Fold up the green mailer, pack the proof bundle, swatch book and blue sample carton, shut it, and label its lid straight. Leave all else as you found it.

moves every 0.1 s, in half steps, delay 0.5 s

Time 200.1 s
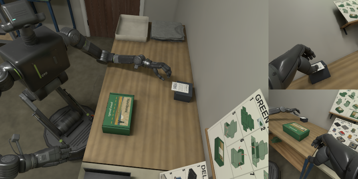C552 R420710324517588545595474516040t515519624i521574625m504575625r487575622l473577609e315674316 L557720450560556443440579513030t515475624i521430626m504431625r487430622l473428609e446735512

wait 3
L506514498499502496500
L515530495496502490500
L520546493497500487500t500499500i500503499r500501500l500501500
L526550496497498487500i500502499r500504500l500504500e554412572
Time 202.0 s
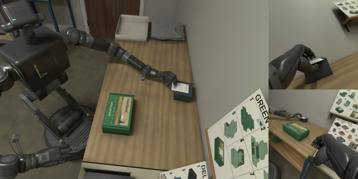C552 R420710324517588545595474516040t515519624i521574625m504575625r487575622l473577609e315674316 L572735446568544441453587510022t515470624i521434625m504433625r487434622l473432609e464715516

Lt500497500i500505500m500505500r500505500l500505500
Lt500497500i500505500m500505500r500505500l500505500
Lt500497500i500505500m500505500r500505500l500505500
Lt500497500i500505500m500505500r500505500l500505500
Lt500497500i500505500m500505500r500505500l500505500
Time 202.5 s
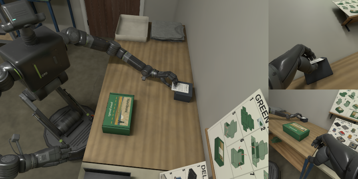C552 R420710324517588545595474516040t515519624i521574625m504575625r487575622l473577609e315674316 L572735446568544441452587510017t515469624i521437625m504437625r487437622l473435609e465715515

Lt500496500i500505500m500505500r500501500l500505500
Lt500498499i500501499m500501499r500502499l500505500
L500500500t500494498i500502499r501503499
Lt501491497i500503498m500502498
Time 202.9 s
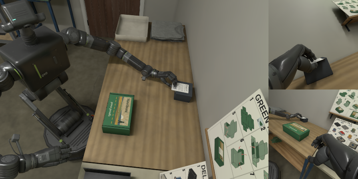C552 R420710324517588545595474516040t515519624i521574625m504575625r487575622l473577609e315674316 L572735446568544441452587510008t515465624i521443625m504443625r487443622l473441609e465715515

Lt501490497r501503499
L500500500500500500500i500504498m500505498r500504498l500501500
hold
hold
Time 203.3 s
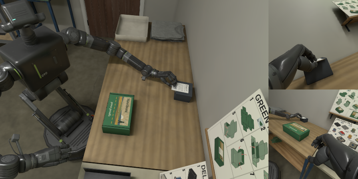C552 R420710324517588545595474516040t515519624i521574625m504575625r487575622l473577609e315674316 L572734446568544441453587510002t515464625i521448625m504446626r487444622l473447609e465715515

hold
L500486500i499503499
L503468500500500500500
L503444500499500496500r501503499
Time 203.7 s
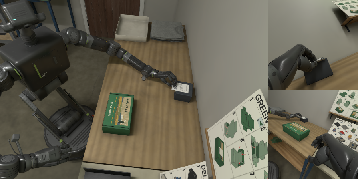C552 R420710324517588545595474516040t515519624i521574625m504575625r487575622l473577609e315674316 L572734446568544441453588510000t516461624i521449624m504445625r487444622l473449609e465715515

L498426501498500491500i500505499r501501500
L477416507496500490500t500493498
L454414511497500487500i500506498l500501500
L434416515497500487500
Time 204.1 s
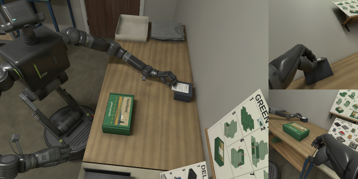C552 R420710324517588545595474516040t515519624i521574625m504575625r487575622l473577609e315674316 L573734446568544441453588511000t515461623i521449624m503446625r487445622l472449610e465715515

L432420516497500487500t500492498
L452446512498500491500e467516526
L478472506e488502513
Le500494506
